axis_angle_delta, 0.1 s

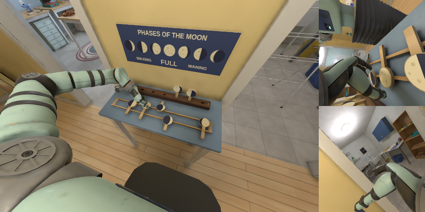R 482 -224 1317, 80 59 -5, 59 -81 -3, 81, tips 13 -10 103, 18 89 104, 3 90 105. L 470 259 854, 37 -36 -86, 69 72 -1, 44, tips 13 0 104, 12 -78 105, 5 -36 62. Base. Head 20 46. Camera 138 28 1347, 54 23 -81, 34 -94 -5

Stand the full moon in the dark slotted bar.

right position: 0.0 0.0 0.0
left position: 0.0 -0.1 -1.8; rotation: 0.72 -0.21 -0.66 0.6; gripper: 4.4; thumb: 0.0 0.0 0.0; index: 0.0 0.0 0.0; middle: 0.0 0.0 0.0
base: 0.0 0.0 0.0
